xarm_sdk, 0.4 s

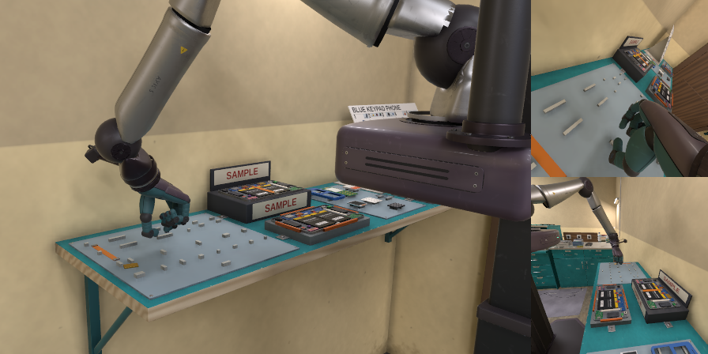R 537 194 33, 1 0 -100, 24 -97 0, 8, tips 17 30 106, 18 63 108, 6 43 74, -10 40 66, -22 39 59. Base. Camera -255 677 355, 70 -68 -21, -69 -72 3
arm.set_servo_cartesian([536.9, 194.5, 32.9, 179.9, -0.3, 14.0])
arm.set_gripper_position(72)
arm.move_thumb(17.3, 30.1, 106.1)
arm.move_index(17.7, 63.2, 107.9)
arm.move_middle(6.2, 43.1, 74.1)
arm.move_ring(-9.6, 39.9, 66.2)
arm.move_little(-21.6, 39.1, 59.2)
base.move(0.0, 0.0, 0.0)

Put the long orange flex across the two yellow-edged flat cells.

arm.set_servo_cartesian([553.1, 279.5, 22.3, 180.0, -0.3, 0.4])
arm.move_thumb(17.3, 29.9, 106.2)
arm.move_index(17.1, 63.1, 108.0)
arm.move_middle(6.1, 43.1, 74.2)
arm.move_ring(-9.6, 39.9, 66.3)
arm.move_little(-21.0, 39.3, 58.8)
base.move(0.0, 0.1, 0.0)
